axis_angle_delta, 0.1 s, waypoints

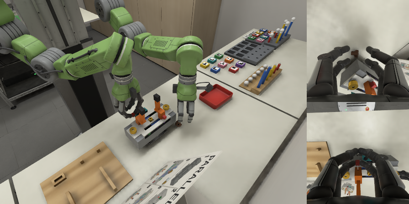R 443 8 108, -4 0 -100, 0 100 0, 0, tips 18 -5 146, 18 8 146, -18 11 147, -18 -14 147. L 579 168 66, 12 -13 -99, 69 -71 17, 38, tips 18 27 146, 18 -27 147, -18 -27 146, -18 27 146. Base. Camera 857 -203 582, -56 45 -69, 66 75 -6

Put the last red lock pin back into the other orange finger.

right position: 0.0 0.1 -0.1; rotation: -0.37 -0.68 0.64 0.5; gripper: 0.0; thumb: 0.0 0.3 -0.1; index: 0.0 -0.4 -0.2; middle: 0.0 -0.5 -0.2; ring: 0.0 0.5 -0.2
left position: -0.1 -0.1 -0.4; rotation: 0.33 -0.87 -0.36 0.2; gripper: 3.9; thumb: 0.0 0.0 0.0; index: 0.0 -0.1 0.0; middle: 0.0 0.0 0.0; ring: 0.0 0.1 0.1
base: 0.1 0.0 -0.1
